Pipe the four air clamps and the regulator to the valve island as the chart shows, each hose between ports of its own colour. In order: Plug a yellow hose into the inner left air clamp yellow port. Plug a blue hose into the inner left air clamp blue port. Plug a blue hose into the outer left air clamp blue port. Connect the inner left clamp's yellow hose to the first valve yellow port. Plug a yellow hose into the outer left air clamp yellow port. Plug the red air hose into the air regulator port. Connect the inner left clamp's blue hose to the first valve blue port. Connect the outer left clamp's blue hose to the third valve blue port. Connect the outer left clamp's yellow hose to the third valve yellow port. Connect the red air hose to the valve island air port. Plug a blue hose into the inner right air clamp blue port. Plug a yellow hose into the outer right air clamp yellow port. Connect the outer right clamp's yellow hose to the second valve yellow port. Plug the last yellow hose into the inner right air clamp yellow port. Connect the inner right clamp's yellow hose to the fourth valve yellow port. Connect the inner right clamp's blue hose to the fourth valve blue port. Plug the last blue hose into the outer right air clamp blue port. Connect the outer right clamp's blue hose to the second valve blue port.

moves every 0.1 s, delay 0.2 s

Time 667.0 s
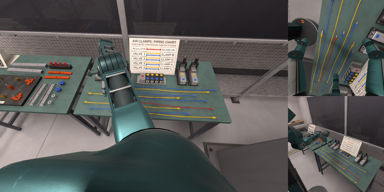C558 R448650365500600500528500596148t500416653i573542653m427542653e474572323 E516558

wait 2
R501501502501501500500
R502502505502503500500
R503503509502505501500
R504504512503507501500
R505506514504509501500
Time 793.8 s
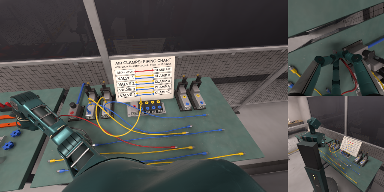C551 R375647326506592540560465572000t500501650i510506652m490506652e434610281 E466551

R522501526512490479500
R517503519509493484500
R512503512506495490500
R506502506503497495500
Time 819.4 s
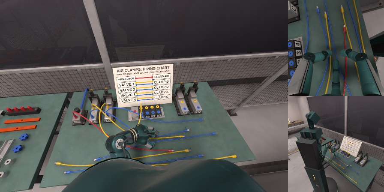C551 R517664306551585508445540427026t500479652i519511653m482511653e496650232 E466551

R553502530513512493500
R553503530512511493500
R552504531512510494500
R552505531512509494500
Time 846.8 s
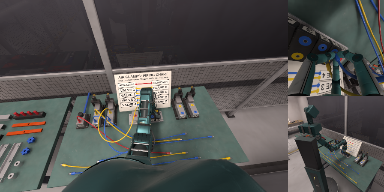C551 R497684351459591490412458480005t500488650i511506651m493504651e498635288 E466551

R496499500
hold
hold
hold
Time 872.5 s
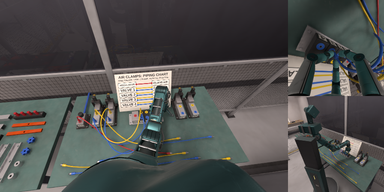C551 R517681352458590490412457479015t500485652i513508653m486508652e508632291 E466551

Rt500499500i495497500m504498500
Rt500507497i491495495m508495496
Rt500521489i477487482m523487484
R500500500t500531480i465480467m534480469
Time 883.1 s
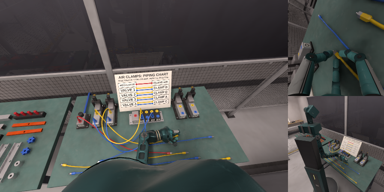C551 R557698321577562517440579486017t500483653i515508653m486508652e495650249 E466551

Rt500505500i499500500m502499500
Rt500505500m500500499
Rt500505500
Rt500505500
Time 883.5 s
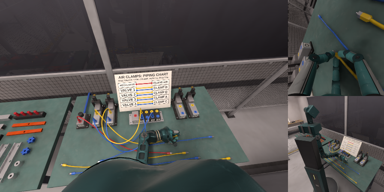C551 R557698321577562517440579486011t500489653i513508653m487507653e495650249 E466551

Rt500505500
Rt500506500
Rt500506500
Rt500506496i492495496m508496496
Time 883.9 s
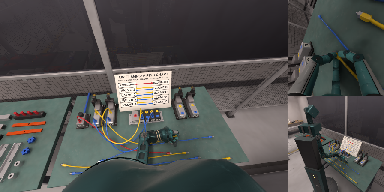C551 R557698321577562518440579486007t500496653i513508653m487508652e495650249 E466551

Rt500506496i491495496m509495496
Rt500506496
hold
hold
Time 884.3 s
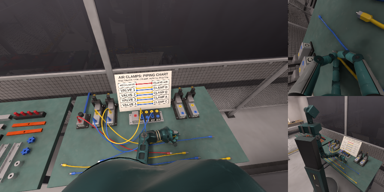C551 R557698321577562518440579486003t500497652i511506652m489506651e495650249 E466551

hold
R500501500
R500498501
R500492501
R500483500i493496497m507496497
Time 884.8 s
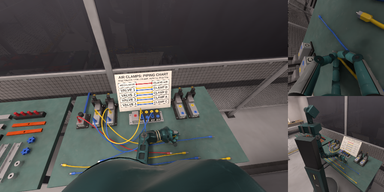C551 R557698321577562518440579486002t500497652i511506652m489506651e495650248 E466551

R500479499t500506497i492495496m508495496
R500481500t500507496i491495495m509495495
R500487500t500508495i490494494m510494494
Ri489493494m511494494
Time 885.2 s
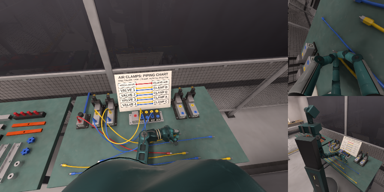C551 R557691321577562518440579486001t500498652i510506652m489506652e494650245 E466551

Rt500509495i488493493m512493493
Rt500510494i487492492m513492492
Rt500511494i485492492m514492492
Ri484491491m515491491
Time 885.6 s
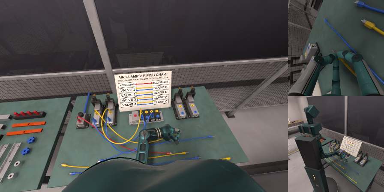C551 R557689321577562518440579486000t500498651i510506652m490506652e494650245 E466551

R500499500t500512493i483490490m516491490
R500496500t500513492i483490488m517490489
R500491500i482489487m518490488
R500483500t500514491i481489487m519489488
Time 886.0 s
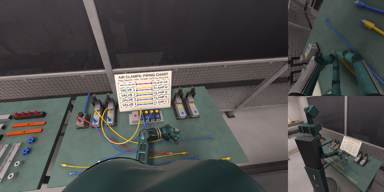C551 R557689321577562518440579486000t500499651i510506652m490506652e494650245 E466551

R499477501500500501500t500515490i480488486m520488486
R497476506500501505500i479488485m521488486
R496478513499503509500t500516489i478487484m522487484
R493485522498505516500t500517489i477487484
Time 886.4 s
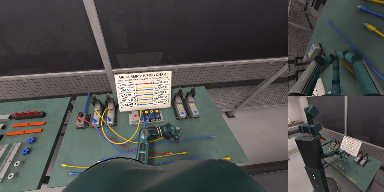C551 R557680322575564518437577487000t500499651i510506652m490506652e494650244 E466551

R490494528497506522500t500517488i476486482m524486483
R489498532496506527500t500518488m524486482
R489500534496506530500t500519487i474485480m525485481
R490498533496506532500t500519486m526485480
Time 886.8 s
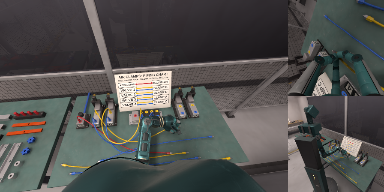C551 R553676331558581511420558490000t500500651i510506652m490506652e497648261 E466551

R491497531497506532500t500520486i473484478m527484479
R491495529497505532500t500521485i472484477m528484478
R490495528497505533500i471483477m529484477
R486496527498505533500t500522484i470483475m529483476
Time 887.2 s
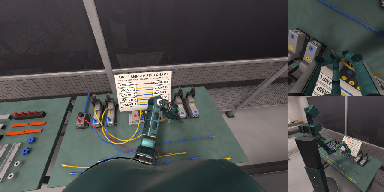C551 R548676345515599503401515496000t500500651i510506652m490506652e506637283 E466551

R481498525499505532500t500522483i469482474m530483475
R474501522499504532500t500523483i469482473m531482474
R467504519499504531500t500524482i468481472m532482473
R463506515499504528500i467481471m532481472
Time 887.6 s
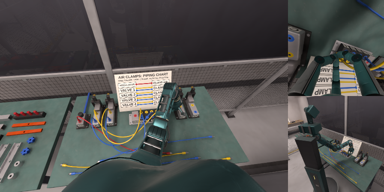C551 R539675356467595500406467503000t500500650i510506652m490506652e518623297 E466551

R464507511500504523500t500525481i466481470m533481471
R471506508500503517500t500525480i466480469m534480470
R480505505500502511500t500526479i465480467m534480468
R490503502500501505500m535480467
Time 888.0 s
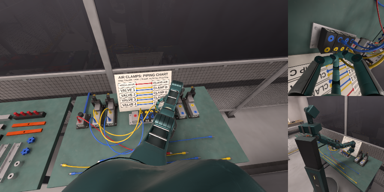C551 R522677362432573501427432509000t500500650i510506652m490506652e522615303 E466551

Rt500527478i464479465m536479466
R500500500
hold
hold
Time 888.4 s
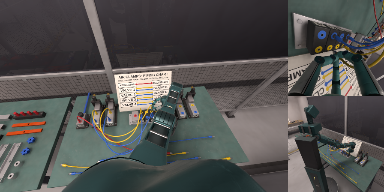C551 R519678363429570502430429509000t500501650i510506652m490506652e522614304 E466551

hold
hold
hold
hold
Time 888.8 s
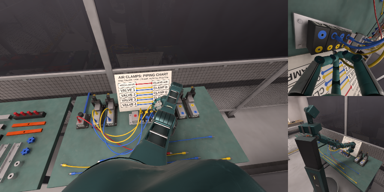C551 R520678363429570502430429509000t500501650i510506652m490506652e522614304 E466551

hold
R500502499500500501500
R501504499501499502500
R501506499
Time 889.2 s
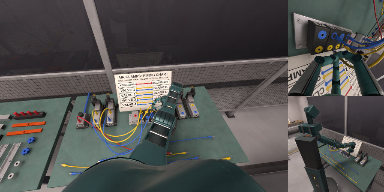C551 R519678363429570502430429509000t500501650i510506652m490506652e522614304 E466551

R501507500
R500507500500500501500
R500507500
R500507500
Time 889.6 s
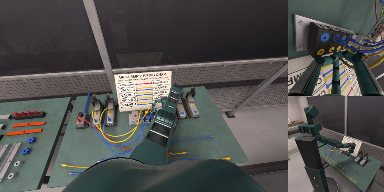C551 R520681363427568502432427508000t500501650i510506652m490506652e523612305 E466551

R500507499
R500507499500500499500
R499508500
hold
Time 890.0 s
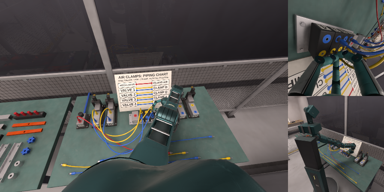C551 R520682363427568503432427507000t500501650i510506652m490506652e524610307 E466551

hold
hold
hold
hold
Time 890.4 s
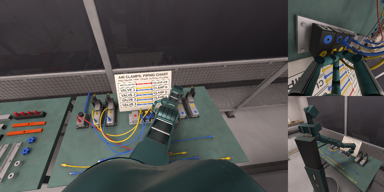C551 R520683363427568503432427507000t500502649i510506652m490506651e524609307 E466551

hold
R499503499t500522482i467481470m533481470
R499501500t500506493i481489485m519489486
R499501500500500497500t500486501i500500498m500500498
R498500500500499495500t500480503i507504501m493504501
R496498499500499491500t500482504i508505502m492505502
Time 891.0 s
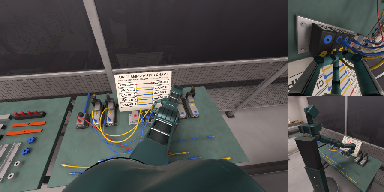C551 R520683363428569502431428507000t500498649i510506651m490506651e523612305 E466551

R494497500501499488500i509505502m492505502
R493497500501498487500i504502501m497502501
R492496500501498487500t500499500
R493496500501498487500
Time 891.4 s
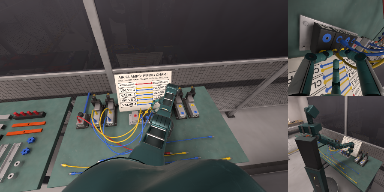C551 R518682363442581502419442505024t500480653i517510652m482510653e516620301 E466551

R493497500501499488500
R495498500500499491500
R497499500500499494500
hold
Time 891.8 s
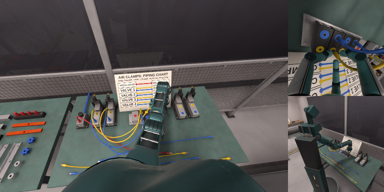C551 R517681363456590501410456503024t500480653i518510653m482510653e510624299 E466551

R500500500500500499500i499500500
R500500500
hold
hold
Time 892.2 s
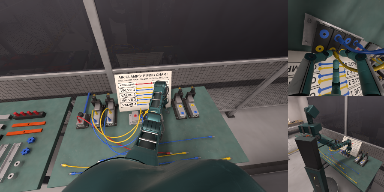C551 R516681363457590501410457502024t500480653i517510653m482510653e509625299 E466551

hold
hold
hold
hold
hold
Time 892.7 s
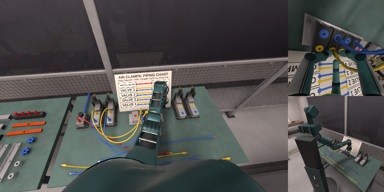C551 R516681363457590501410457502023t500480653i517510653m482510653e509625299 E466551

R500500498
R499500497
hold
hold
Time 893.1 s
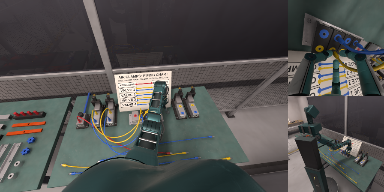C551 R516681363457590501410457502023t500480653i517510653m482510653e509626298 E466551

hold
Rt500502500i498499500m502499500
Rt500505500i496497500m505497500
Rt500505500
Rt500505500i495497500m505497500
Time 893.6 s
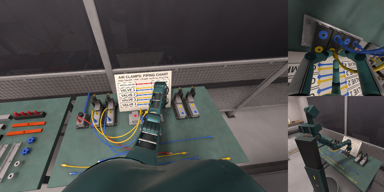C551 R516681362457590501410457502022t500481653i516509653m483510653e508626298 E466551

Rt500501500i495497500m505497500
Ri495497500m505497500
Rt500502499i498499499m502499499
Rt500514493i484491490m516491490
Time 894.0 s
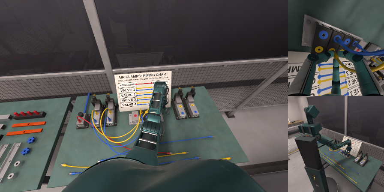C551 R516681362457590501410457502012t500485653i511507653m488507653e508626298 E466551

Rt500526485i471483476m529483476
Rt500534477i462478463m538478463
Rm537479464
R499499499t500531478i464479465m537479465
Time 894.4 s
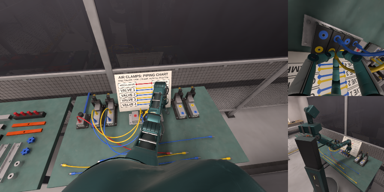C551 R516681362457590501410457503006t500488652i509505652m490506652e508626298 E466551

hold
hold
hold
R499500501
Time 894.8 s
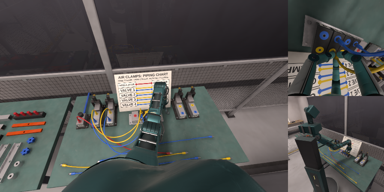C551 R516681362457590502410457503006t500488651i509505652m490506652e508626298 E466551

R499502502
R498506502
R497511501
R497514501
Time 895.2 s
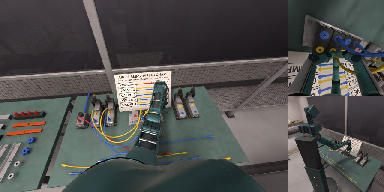C551 R516682363457590502410457502006t500489651i509505651m490506652e509625299 E466551

R497515501
R496515500
hold
hold
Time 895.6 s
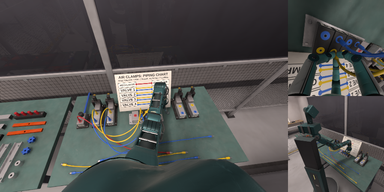C551 R517683364457590502410457502006t500489651i509505651m490506652e509625300 E466551

hold
R497509500
R497507500
R497504500
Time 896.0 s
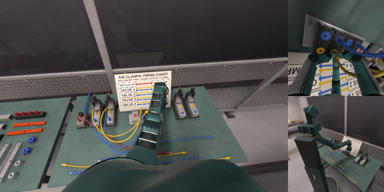C551 R517683364457590502410457502006t500489651i509505651m490506652e509625300 E466551

R498502500
R498500500
R498498500
hold
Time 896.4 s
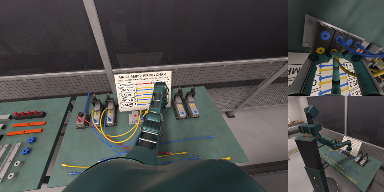C551 R516683363457590501410457503006t500489651i509505651m490506652e508625299 E466551

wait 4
Rt500527482i467481470m534481470
Rt500514492i482489486m519489486
R499496500t500497500i501501499m499500498
R500492500t500491501i509505501m492505500
R502485500t500490501i510506501m491505500
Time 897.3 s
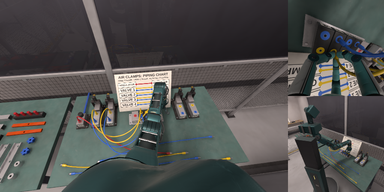C551 R516683363457590501410457503008t500487651i510506651m489506652e508625298 E466551

R505479499t500492501i510506501m491505501
R509475499t500497501i504502501m496502501
R512470500t500501500
R515465500502499499500i499499500m501499500
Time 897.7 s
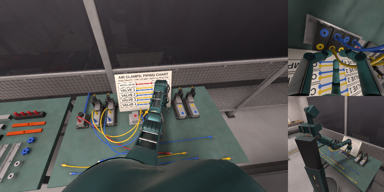C551 R519674363457590502410457502029t500477653i520511652m481511652e510624300 E466551

R518463499504499497500m501499500
R520463498506498496500
R520464498507497496500
R516472499506498497500
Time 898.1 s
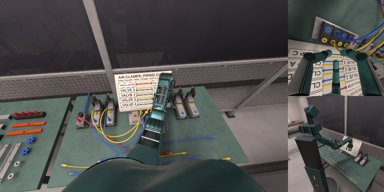C551 R525661363460591505408460500027t500479652i519511653m481511652e513622300 E466551

R510482500505499498500
R505492500
hold
hold
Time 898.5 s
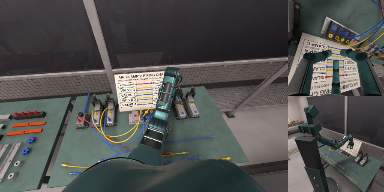C551 R531650363464592513407464494026t500479652i519511652m482511652e516622300 E466551

hold
R500494500502499498500
R501487499505498496500
R501478498509498493500
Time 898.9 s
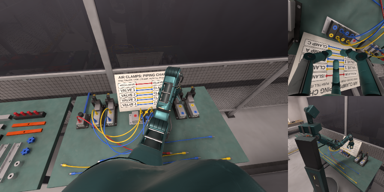C551 R531649363465593513407465493026t500479652i519511652m482511652e516622300 E466551

R501470497513497491500
R501467497514496491500
R502467498513496491500
R502475499510498493500
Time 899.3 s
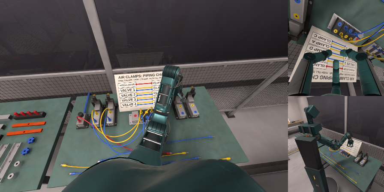C551 R533635362476592530403481483026t500479652i519511652m482511652e514625298 E466551

R501484499507499496500
R500493500503499498500
hold
hold
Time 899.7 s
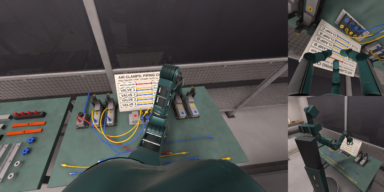C551 R533629362481591538403488480026t500479652i519511652m482511652e513626297 E466551

R500497500
R500491500e500491500
R500483500e500483499
R500477499e500478500
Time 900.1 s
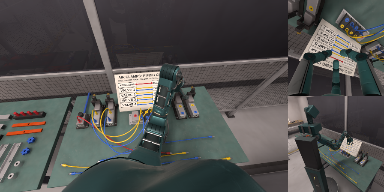C551 R533629362481591537403488480026t500479652i519511652m482511652e513625297 E466551

R500475499e501477502
R500475500e501477502
R500481500e500480499
R500489500e499486496
